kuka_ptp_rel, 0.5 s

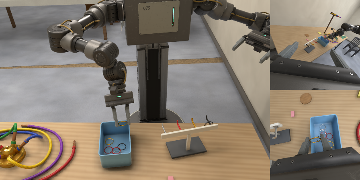R joints 91 37 -96 99 -62 -29 -40, 660 -236 132, 57 6 -82, 10 -99 0, 37. L joints 33 67 -11 118 -46 15 -93, 533 298 327, 54 -80 -24, -80 -58 12, 110. Torso joints 715. Camera 1360 -221 786, -81 5 -58, 9 99 -5

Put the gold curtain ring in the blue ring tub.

R: PTP_REL {A1 0.16, A2 1.17, A3 0.04, A4 -4.30, A5 -1.11, A6 5.16, A7 -3.83}
R: GRIP(26.7)
